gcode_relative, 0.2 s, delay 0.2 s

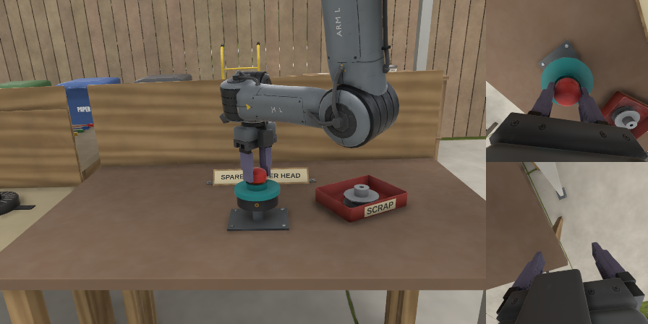R 316 -232 129, 0 0 -100, 0 -100 0, 94. L 309 420 128, 0 0 -100, 82 -58 0, 46. Base. Camera -546 221 467, 91 25 -33, 24 -97 -5

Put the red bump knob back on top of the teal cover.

T2 G91 G1 X-0.4 Y0.3 Z-0.1 A0.1 B0.1 C-7.4 S36.7
